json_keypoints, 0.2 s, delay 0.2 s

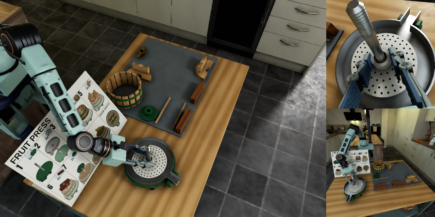R 757 -152 946, 65 32 -69, 44 -90 0, 37. Base. Camera 951 -506 1867, -19 53 -82, 94 33 0
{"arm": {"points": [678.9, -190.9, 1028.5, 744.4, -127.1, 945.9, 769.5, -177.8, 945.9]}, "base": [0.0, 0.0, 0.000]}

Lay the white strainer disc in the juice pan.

{"arm": {"points": [679.0, -190.8, 1027.6, 740.0, -118.1, 944.9, 773.9, -186.8, 945.0]}}
